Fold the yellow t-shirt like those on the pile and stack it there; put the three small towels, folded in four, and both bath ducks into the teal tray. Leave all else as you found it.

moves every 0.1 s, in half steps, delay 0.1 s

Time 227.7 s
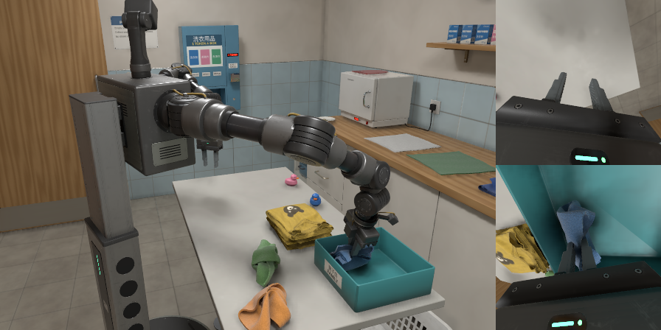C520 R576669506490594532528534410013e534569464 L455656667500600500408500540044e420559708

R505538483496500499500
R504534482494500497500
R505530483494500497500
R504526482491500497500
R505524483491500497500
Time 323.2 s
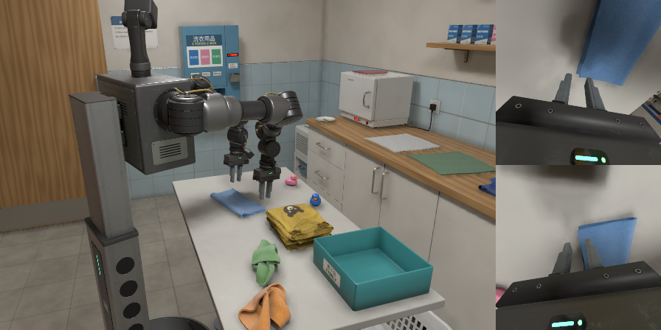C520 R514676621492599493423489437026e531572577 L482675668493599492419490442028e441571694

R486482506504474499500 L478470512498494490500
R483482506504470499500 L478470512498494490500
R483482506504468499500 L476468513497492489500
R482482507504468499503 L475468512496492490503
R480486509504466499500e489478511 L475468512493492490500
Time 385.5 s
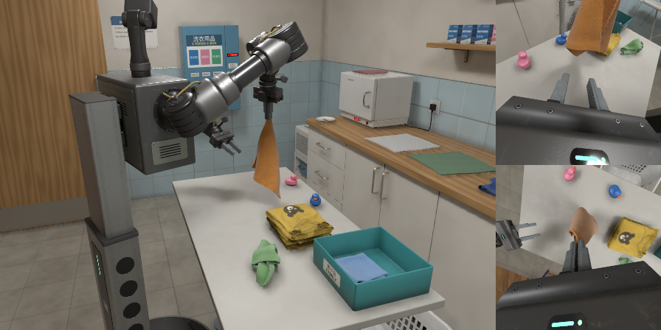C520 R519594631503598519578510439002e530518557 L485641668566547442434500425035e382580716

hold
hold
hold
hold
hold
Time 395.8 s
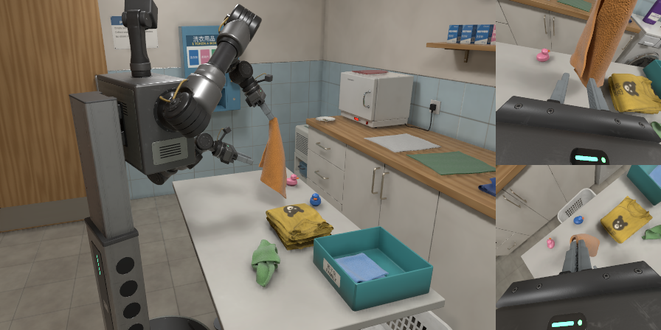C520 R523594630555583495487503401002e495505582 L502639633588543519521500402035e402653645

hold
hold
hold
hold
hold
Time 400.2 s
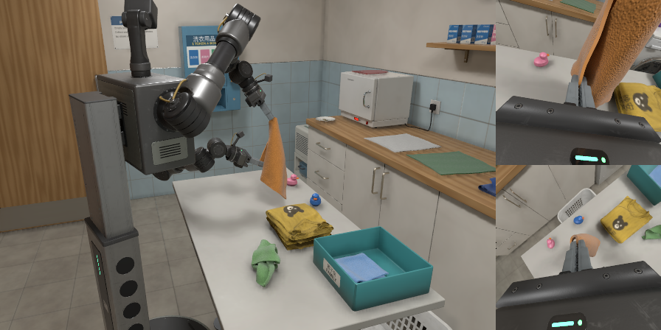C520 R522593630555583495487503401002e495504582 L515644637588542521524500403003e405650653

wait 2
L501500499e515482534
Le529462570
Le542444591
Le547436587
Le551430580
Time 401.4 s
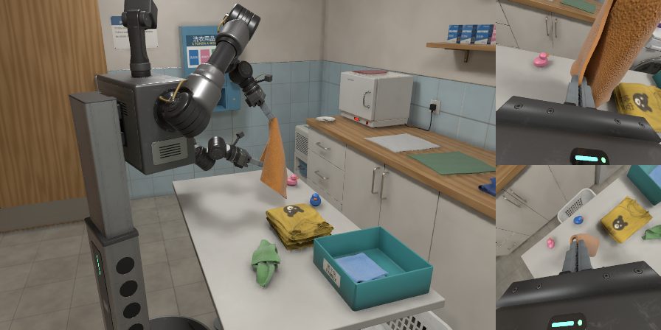C520 R522593630555583495487503401002e495504582 L515644637588542521524500403003e423626679

Le560412527
Le558412520
L500500497e557410513
Le554412508
Le548416502
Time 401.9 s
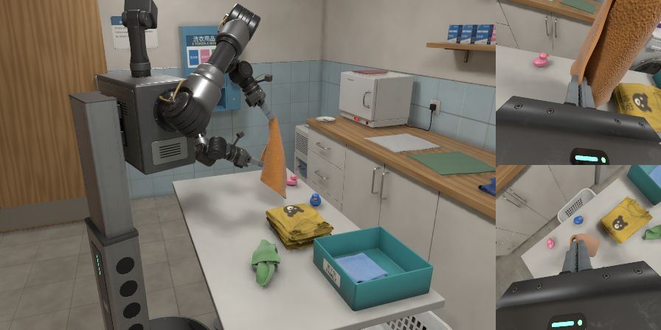C520 R522593630555583495487503401002e495504582 L515644637588542521524500403003e437605685

Le548410499
Le545408497
Le532424495
Le531422494
Le511452500
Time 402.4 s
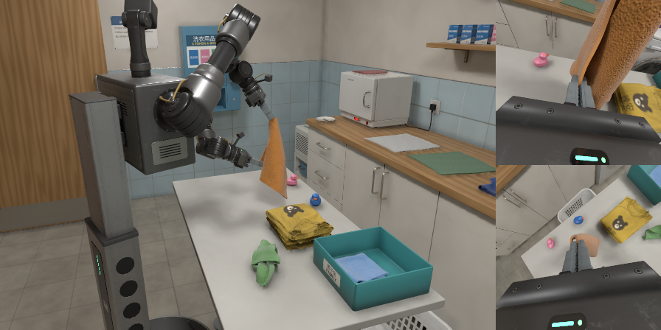C520 R522593630555583495487503401002e495504582 L515644637588542522524500403003e448586684

Le507460501
Le506464500
L496498501499502501500
R500500500500496500500 L496496501499502504500e481502526
R499500499500490500500 L493496502497504506500e458530540
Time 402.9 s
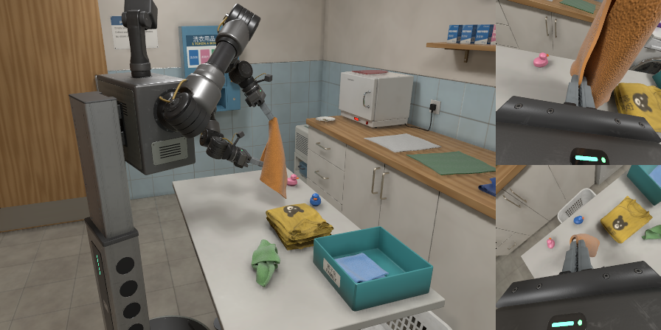C520 R522593630555583495487503401002e495504582 L515644637588542521523500403003e451575683

R496500499500484500500 L492492506499508507500
R497500497500480500500 L489490503497512509500e416572561
R497500497500476500500 L492484506496514510500e399582558
R497500497500474500500 L489482514497514511500e397588545
R496502496501470499500 L488480521500516514500e423556531
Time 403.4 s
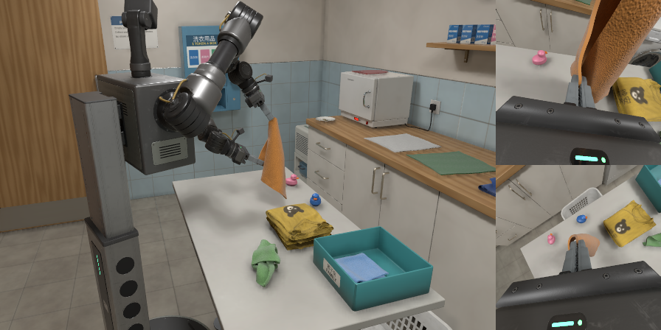C520 R522594630555583503500503400002e497502578 L513642637586548514517499401003e435589695

R496502496501468499500 L483482520500516517500e461516520
R496504496500466500500 L483482517500516517500
R496506496500468500500 L485486516500516517500
R497506497499468499500 L486486517500516517500
R496506499500468497500 L485486516500516517500
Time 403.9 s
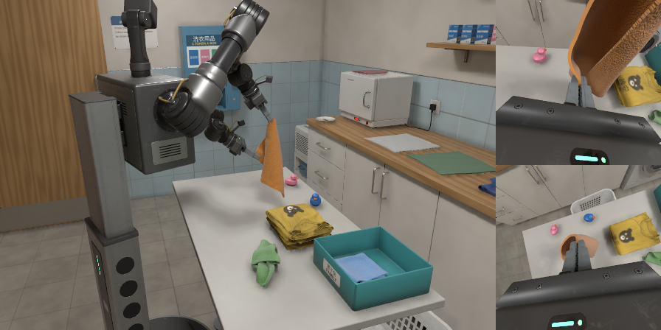C520 R521594629553583517526503403002e502500572 L509638642581558503504500400003e424592701

R497504497500466500500 L483484514500516517500
R496506496500466500500 L483484514500518517500
R497506494500468500500e525498469 L485484513500518517500
R496508496501468499500 L486484512502516516500
R494508497501468499500 L485484513502516516500
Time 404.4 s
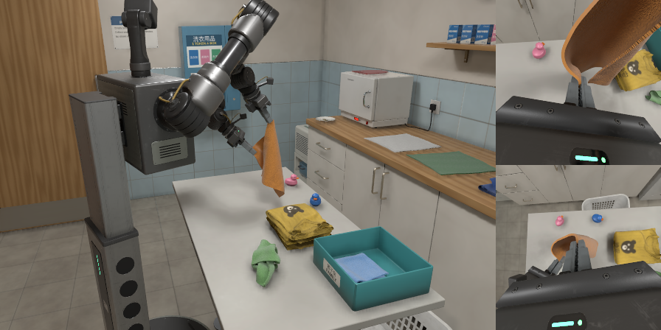C520 R520596628548583530549503413002e508500565 L506634646573568494492500400003e422580705

R494508497501466499500 L485484516503516517500
R497508497501466499500 L485484516503518517500
R497508497501468499500 L486486514504518515500
R497510497500468500500 L485486513504516515500
R496510496500468500500 L485486513504516515500
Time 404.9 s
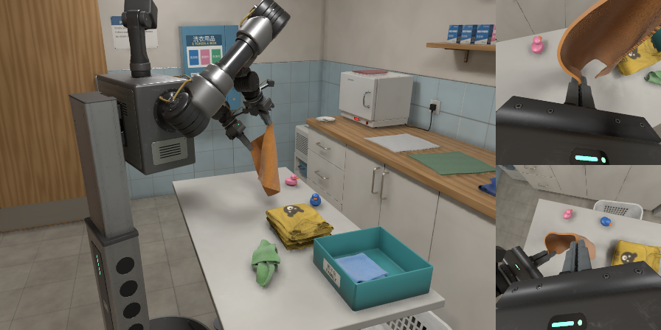C520 R519598628539581543572502431002e517502557 L502631649561578485477500403003e421571708

R494510497501468499500 L483486514504516515500
R494512497501466499500e538520464 L483486514504516515500
R496512496501466499500 L485486516504516515500
R497512497500468500500 L486488514506516514500
R496512496501468501500 L486488514506516514500
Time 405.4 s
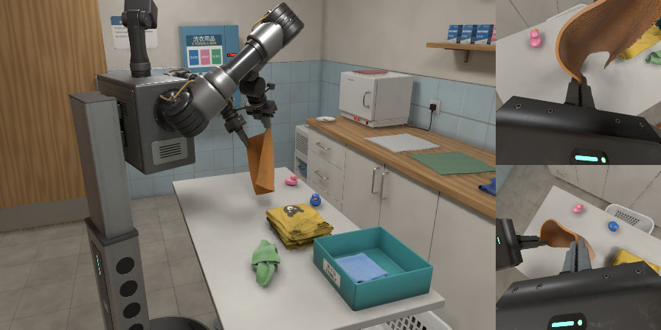C520 R518601627528581552587501451002e526507549 L498627652550585482465500406003e421564708

R497512497501468501500 L485488513506516514500e506458494
R496512496503468500500 L485488513506516514500e507454493
R496514496501468499500 L485488513509518514500e511462491
R494512497501468499500 L485486513509518514500e510468493
R496516499500466500500 L483490514509516514500e511474491
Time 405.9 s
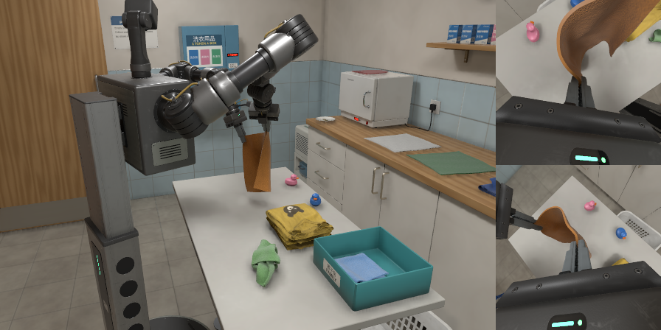C520 R517604626512580558598501478002e534515539 L494624656535591480452500412003e422555707

R497516497501466501500 L485490516509516514500
R497514497503468500500 L485490516509516514500
R496516496503468500500 L483490514509516514500e510456487
R494516497501468499500 L485492513510516513500e512454484
R496516496500466500500 L483490514510516513500e511450483
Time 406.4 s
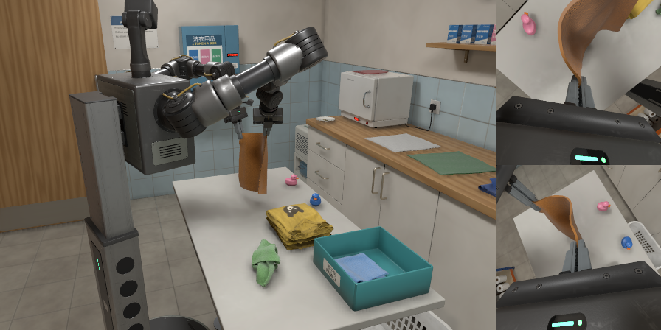C520 R516608626496580560600501505002e540523533 L490622660522596483440500420003e424548705

R494516497500466500500 L483492514510518513500e512456481
R497518497501468501500 L485492516510516513500e512460481
R497518497503468500500 L486492514511516511500e512466481
R496518496503468500500 L485492513511516511500e514468480
R494518497500468500500 L485494513511516511500e512464479
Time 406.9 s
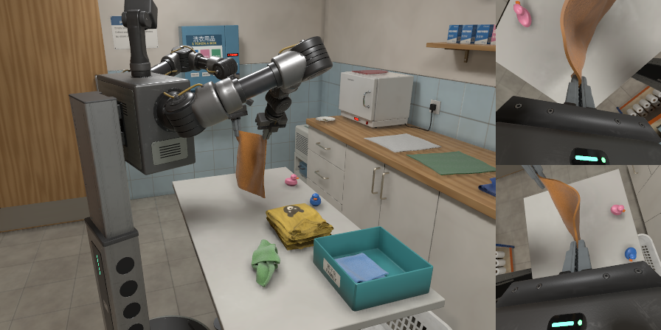C520 R516612625480579557595501532002e544529530 L487620663511599489430500428002e427538700

R494516497500470500500 L485494513510516510500e512464479
R496514499501474501500 L487496513510514510500e514472480
R497514497501478501500 L489496511510512507500e510480484
R497512497500482500500 L490500507509510506500e508488489
R499508499501484499500 L492498506506508503500e504484490
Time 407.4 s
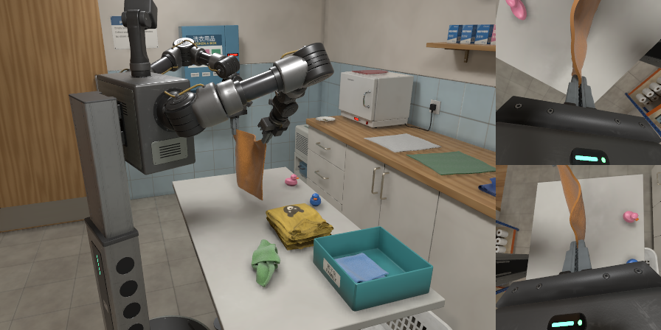C520 R515616624467579552585501553002e545533531 L484619667502600497422500437002e430531695

R497504500 L493498504503504503500e503486491
R499502499500496500500 Le503492494
L500500500
R500500500
hold
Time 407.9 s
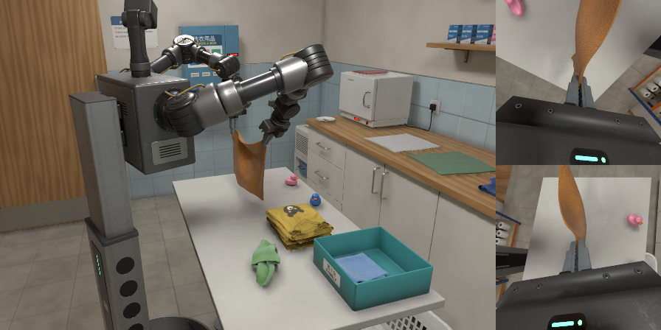C520 R514617624463579549581500559002e545533532 L482618668500600500420500440002e431529694

L500500500500502500500
hold
hold
hold
hold
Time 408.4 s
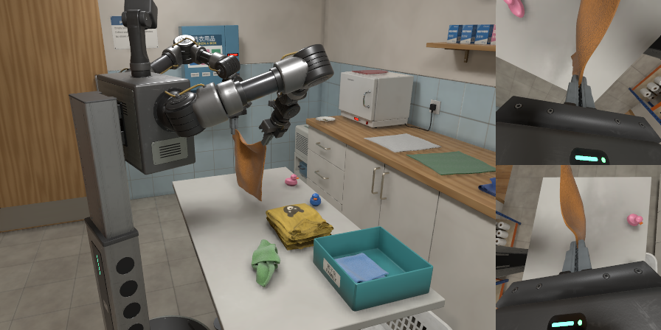C520 R514617624463579549581500559002e545534533 L483619668500600500420500441002e431529694

hold
hold
hold
hold
hold
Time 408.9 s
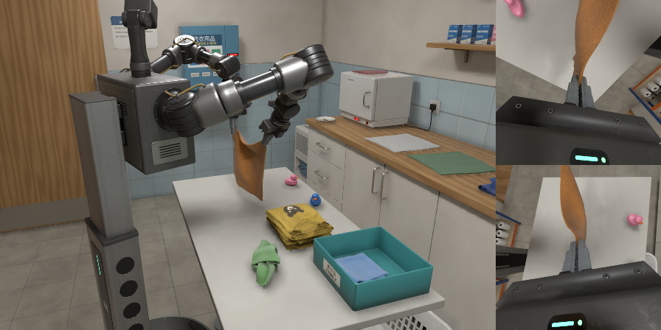C520 R514617624463579549581500559002e545534533 L483619668500600500420500441002e431529694

hold
hold
hold
hold
hold
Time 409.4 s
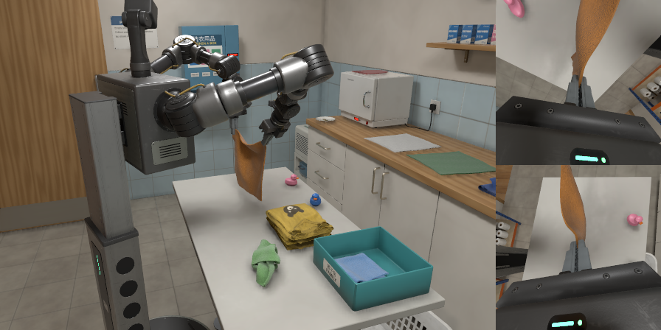C520 R514617624463579549581500559002e545534533 L483619668500600500420500441002e431529694

hold
hold
hold
hold
hold
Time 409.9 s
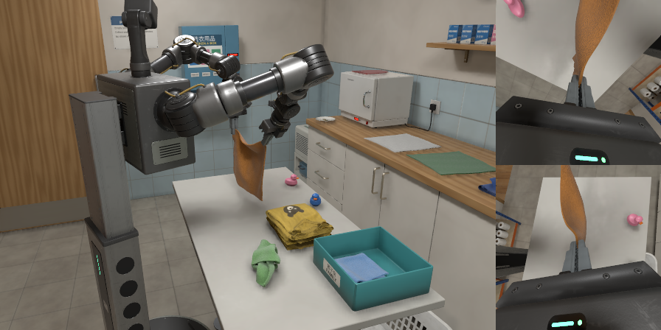C520 R514617624463579549581500559002e545534533 L483619668500600500420500441002e431529694

hold
hold
hold
hold
hold
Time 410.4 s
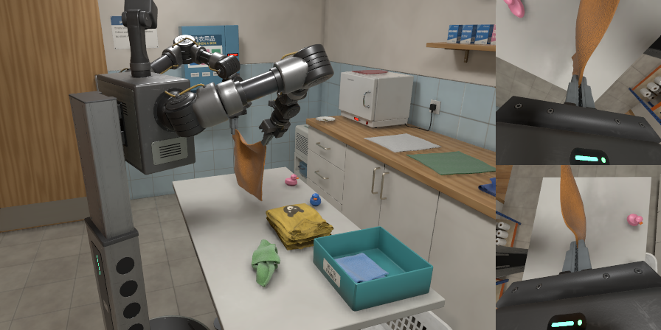C520 R514617624463579549581500559002e545534533 L483619668500600500420500441002e431529694

R500504494501500499500 L494504500501500499500
R500510489e505514489 L490510499
R497516483503500497500e510522481 L484518499503500497500
R493520482504500496500e511526480 L483522497503500494500
R491524480504502496500e508524483 L480526495503500494500
R487530482503502494500 L476528490504500496500
